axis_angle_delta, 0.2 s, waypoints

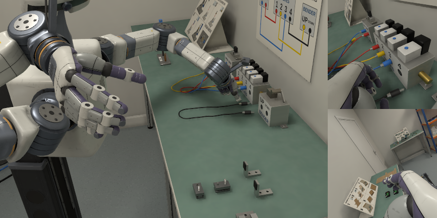R 344 -430 503, 94 -6 -35, -4 -100 7, 96, tips 15 -12 123, 21 106 124, 4 106 125, -13 107 122, -28 104 102. L 550 398 44, 43 6 -90, 15 -99 0, 12, tips 17 -28 106, 17 -66 108, 6 -43 74, -10 -40 66, -21 -39 59. Base. Camera 467 -868 734, -15 85 -50, 99 13 -7

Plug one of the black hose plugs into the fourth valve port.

right position: 0.0 0.0 0.0; rotation: 0.01 -0.66 0.75 0.1
left position: 0.0 -0.3 -0.2; rotation: -0.55 0.63 -0.55 0.2; thumb: 0.0 0.0 0.0; index: 0.0 0.0 0.0; middle: 0.0 0.0 -0.1; little: 0.0 0.0 0.0
base: 0.0 0.0 0.0
